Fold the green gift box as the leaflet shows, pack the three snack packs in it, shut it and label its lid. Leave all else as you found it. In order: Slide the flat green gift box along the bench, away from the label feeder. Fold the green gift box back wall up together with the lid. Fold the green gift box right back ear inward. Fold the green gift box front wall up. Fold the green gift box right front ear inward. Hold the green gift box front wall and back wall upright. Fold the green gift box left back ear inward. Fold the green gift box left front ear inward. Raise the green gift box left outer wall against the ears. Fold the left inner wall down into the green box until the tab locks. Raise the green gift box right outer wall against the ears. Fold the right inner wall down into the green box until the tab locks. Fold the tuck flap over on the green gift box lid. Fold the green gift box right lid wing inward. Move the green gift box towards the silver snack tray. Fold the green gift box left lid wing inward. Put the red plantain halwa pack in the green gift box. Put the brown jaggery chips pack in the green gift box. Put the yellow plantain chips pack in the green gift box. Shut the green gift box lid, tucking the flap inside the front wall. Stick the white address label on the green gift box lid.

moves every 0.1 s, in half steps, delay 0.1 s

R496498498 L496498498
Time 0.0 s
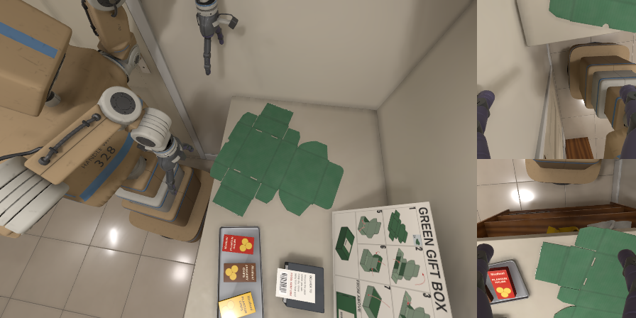C565 R449651313500600500527500596126t500426646i500574647e411574273 L474627408500600500473500404126t500575646i500426647e420558387

R496494498 L497492500e509500499
R497482500e510498500 L497482500e515494494
R497468500e516492498 L497468500e520484490
R497456500e514480500 L496454498e521474492
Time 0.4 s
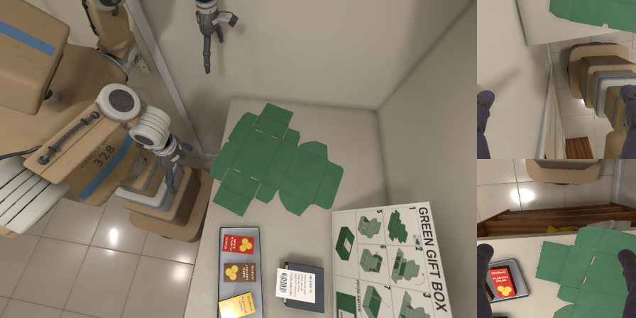C565 R449649313500600500527500596126t500426646i500574647e411573273 L473625408500600500473500404126t500575646i500426647e421557386

R496444498e508468501 L496444498e513462501
R496442498e503462505 L496442498e506456508
R496450498e501460504 L497450500e505456507
R497456500e501460504 L497454500e503458505
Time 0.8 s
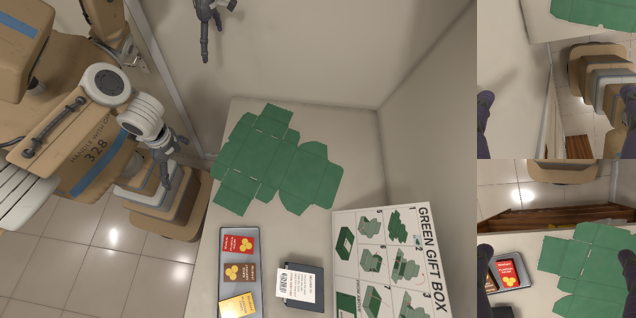C565 R449637313500600500527500596126t500426646i500574647e413567273 L473613408500600500473500404126t500575646i500426647e423550386

R497458500e500460503 L496456498e504458502
R497454500e500456503 L496454498e502456503
R496454498e500458503 L496454498e503458505
R496454498e500460503 L497454500e505458504
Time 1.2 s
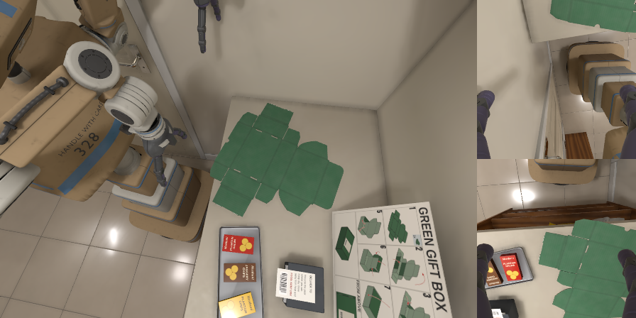C565 R449628313500600500527500596126t500426646i500574647e413558273 L473604408500600500473500404126t500575646i500426647e423540386

R496456498e501460502 L497454500e504458502
R497462500e503462500 L496462498e505462497
R497474500e506470498 L496472498e507470493
R496488498
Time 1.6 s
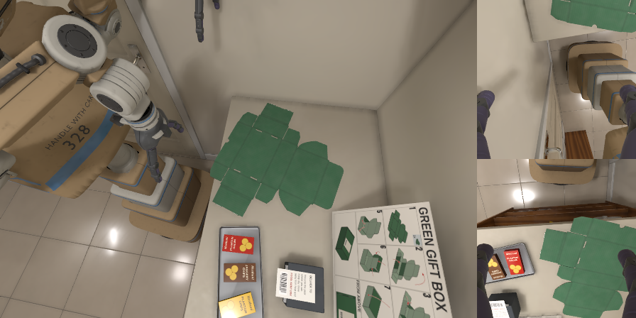C565 R449620313500600500527500596126t500426646i500574647e413549273 L473596408500600500473500404126t500575646i500426647e423531386

hold
hold
hold
hold
hold
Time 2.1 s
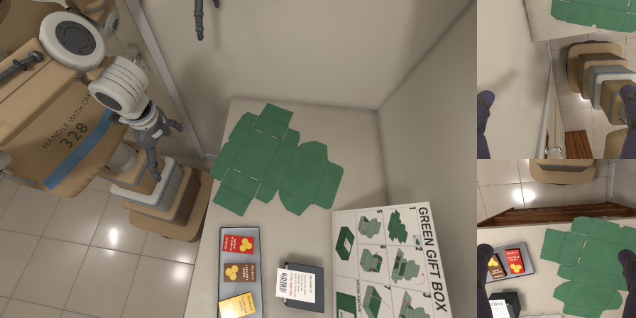C565 R449619313500600500527500596126t500426646i500574647e413547273 L473595408500600500473500404126t500575646i500426647e423529385

B506495505
B515488513
B524480521
B531475527
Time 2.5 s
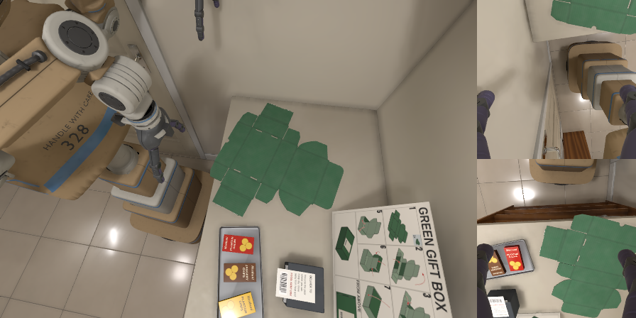C565 R452619311500600499524501597126t500426646i500574647e416547271 L474595407500600500476500403126t500575646i500426647e425529383

B536471530
B535472530
B529476525
B521483518
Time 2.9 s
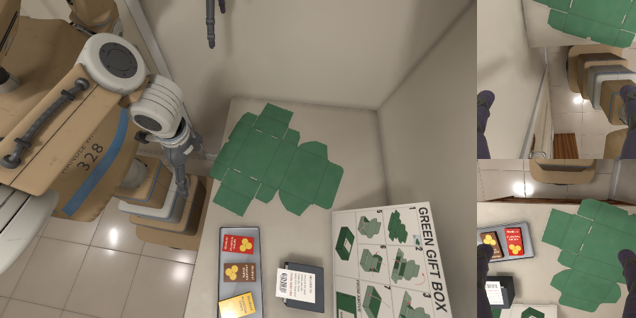C565 R467620302499600500516500599126t500426646i500574647e433547261 L481595400500600500484500401126t500575646i500426647e432529373

B511491509
hold
hold
hold
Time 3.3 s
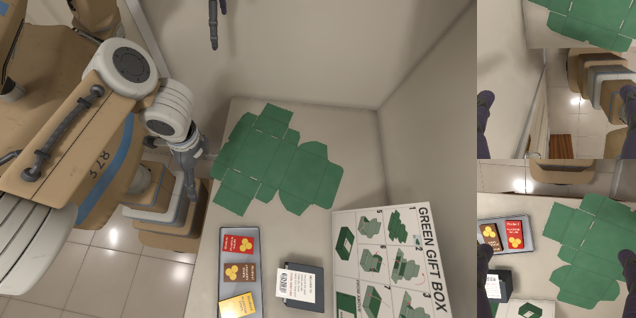C565 R470619301500600500513500599126t500426646i500574647e440546257 L481595399500600500486500401126t500575646i500426647e434529369

hold
hold
hold
hold
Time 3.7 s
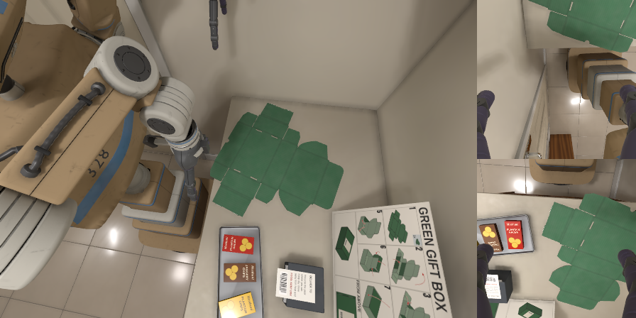C565 R470619301500600500514500599126t500426646i500574647e440547257 L482595399500600500486500401126t500575646i500426647e435529369

hold
hold
hold
R510522500504502495500t500501500i500499500e506506491 L532528490496504491500t500499500i500501500e512508499
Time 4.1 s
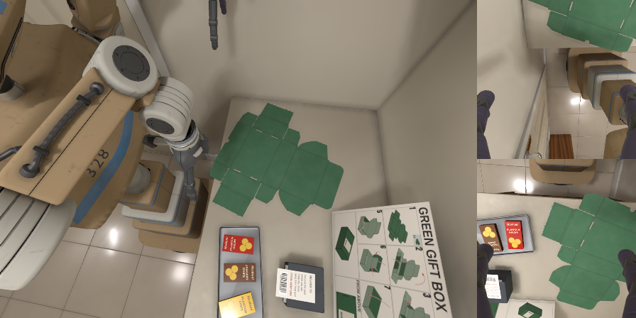C565 R470619301500600500514500599126t500426646i500574647e440547257 L482595399500600500486500401126t500575646i500426647e435529369

R521546502506504488500t500508503i500488504e509512481 L566560482494506482500e522514497
R527558500507506485500t500504500i500496500e510514480 L583574478494508477500t500495502i500507503e535524494
R528558502508506487500t500507502i500489503e514520482 L584574477493508476500t500499500i500501500
R527556503508506487500t500518503i500472503e520528483 L583574478493508476500t500496501i500507502
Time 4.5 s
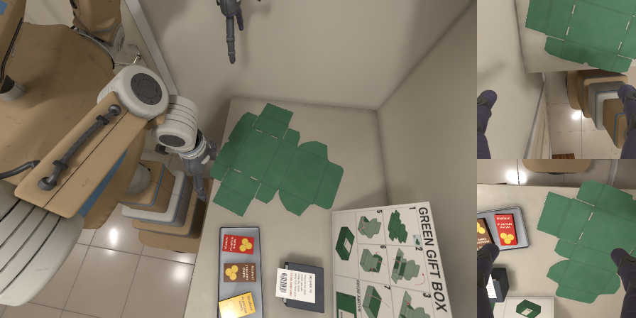C565 R475629302507600503516496599119t500431647i500567648e441548254 L496607396511599495482498402125t500571647i500429648e439532369

R526556501507506485500t500501499i500500498 L579572480493506476500t500501499i500498499
R526556501508506484500t500496497i500507496 L579574480491506474500t500494501i500508502
R527556503510506486500t500495497i500510496 L581574479493508473500t500501499i500497498
R527554503508506487500t500502499i500501498 L583574478493508473500t500496501i500506501
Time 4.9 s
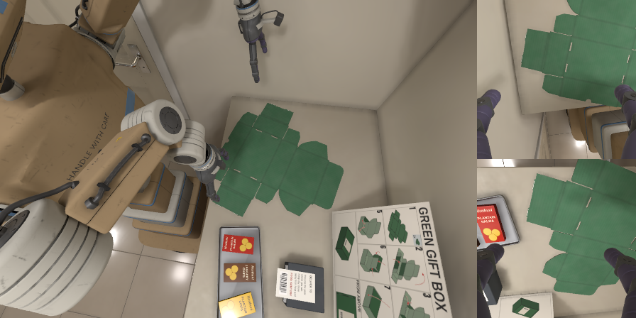C565 R482642303517598508520489597109t500435647i500561648e446555251 L514624392527596489476495403118t500568647i500434649e450540369

R527556503507506485500t500509501i500490501 L583574478491508474500t500502499i500495498
R527556503507506485500t500522501i500470501 L583574478493508476500i500497499
R527556503507506485500t500504499i500497499 L584574480493506476500t500501499i500497499
R526556501507504485500i500505498e513540498 L584574480491506474500t500500499i500500499
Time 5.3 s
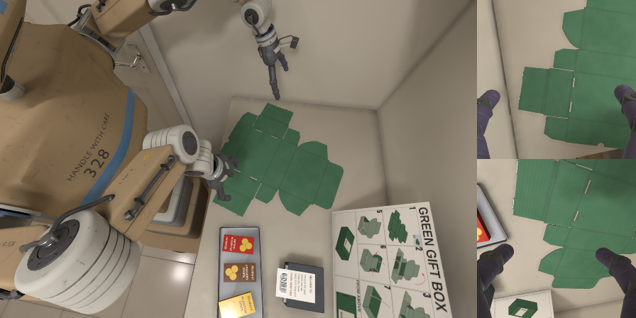C565 R489654304527596512523482596077t500451648i500544649e450564250 L532640387541590482470495405122t500569646i500431647e460552372

R527556503508504484500t500494498i500509498 L584574480493508473500t500499500i500499500e548600515
R527554503510506486500t500501499 L582572481493508473500i500501500e543618509
R527556503508506487500t500509501i500485500 L581576476491508474500t500499500e536624519
R526556501507506485500t500520500i500469497 L581576476491506474500t500494501i500509502e528622536
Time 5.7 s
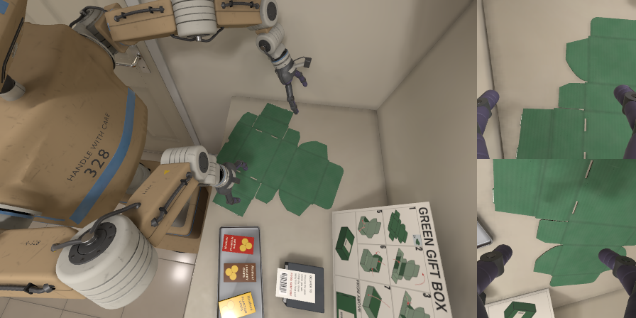C565 R495667305537592516525474593089t500446646i500552646e453573250 L551655383554580475464495407121t500569646i500431647e470572375

R527556503507506485500t500507500i500494500 L577570480496512473500t500499500i500499500
R525558504507506485500t500498499i500509500 L547546486517532473500t500494502i500509502
R527556503507506485500t500496500i500512501 L514512495542554470500t500503499i500497498
R526556501510506486500t500499500 L497498495556564468500t500503499
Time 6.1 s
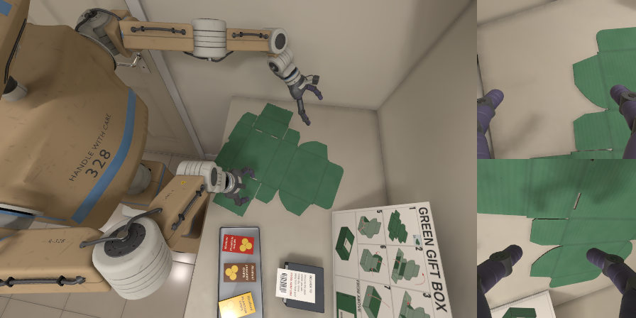C565 R502679307546587518526468591071t500455646i500542647e455585251 L565668380562572469448508415110t500564647i500437649e474593383

R524552500510504486500 L494496495558568468500i500495498
R514530500 L495498496558566471500
R504510499502502496500 L496498501560568470500
L494496499558566471500
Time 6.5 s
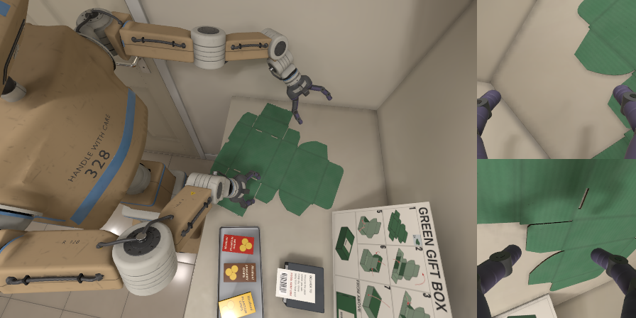C565 R507688307553582521525462589072t500455646i500544647e455595251 L565668380563571469423550461118t500568646i500433646e473597380

L493496497560566470500
R497498500 L496496498560564470500
L496496498555560473500
L494496499534540483500
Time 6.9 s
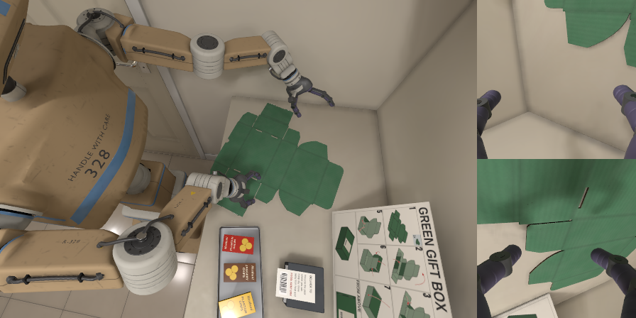C565 R507689307553582520526461589072t500455646i500544647e455596251 L565668380563571469433570525118t500568646i500433646e472601377

hold
R496496498
hold
hold
hold
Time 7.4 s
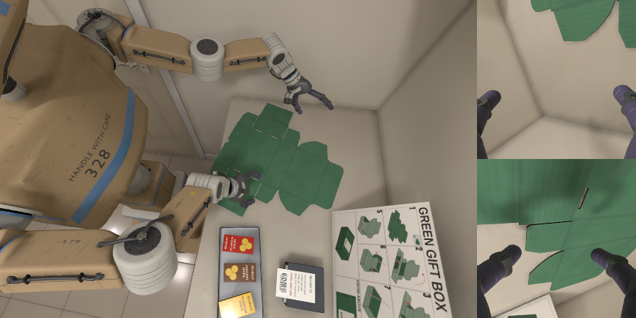C565 R507688307553582520526461589072t500455646i500544647e455596251 L565668380563571469440570539118t500568646i500433646e472603376

L493494497
R496494498 L490492497
Re501492504
hold
hold
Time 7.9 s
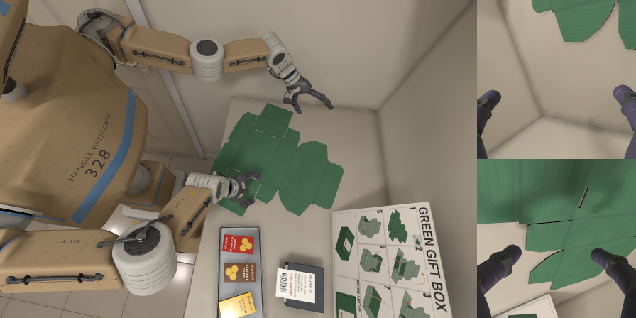C565 R506688307553582520526461588072t500455646i500544647e455595251 L564667379563571469440570539118t500568646i500433646e471603375

hold
hold
Le497514502
L496496501502500499500e491532494
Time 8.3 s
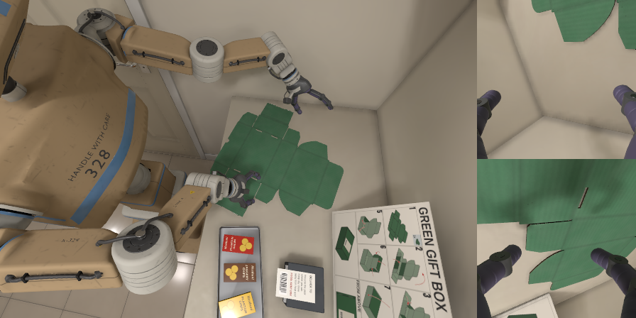C565 R506688307553582521526461589072t500455646i500544647e455594252 L564667379563571469440570538118t500568646i500433646e471603375

Le487546492
Le485552493
L495496496e483552497
Le482552503
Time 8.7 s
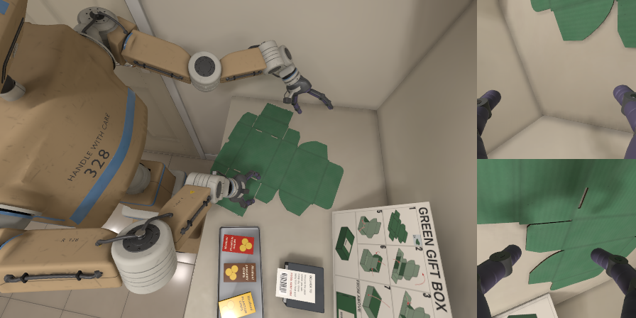C565 R506688307553582520526461589072t500455646i500544647e455594252 L564667380563572469440570539118t500568646i500433646e469611372

L496494498e481550508
Le483548514
Le485542520
Le486536525
